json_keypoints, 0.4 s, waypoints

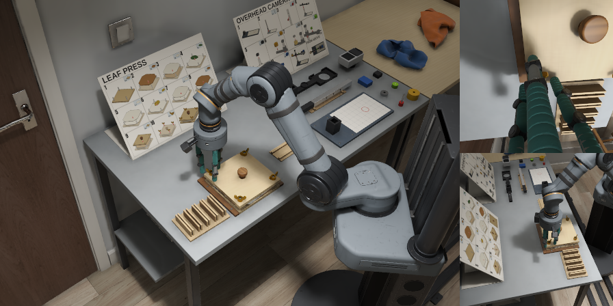R 525 -150 859, 0 -1 -100, -100 9 0, 44. Base. Camera 376 953 2057, 6 -70 -71, -100 -9 1
{"arm": {"points": [525.5, -148.7, 979.0, 557.4, -153.0, 859.0, 493.2, -147.3, 859.0]}, "base": [0.0, 0.0, 0.000]}

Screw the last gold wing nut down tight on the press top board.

{"arm": {"points": [525.3, -148.3, 979.0, 547.8, -126.4, 858.7, 502.7, -172.5, 859.2]}, "base": [-0.1, 0.0, 0.000]}
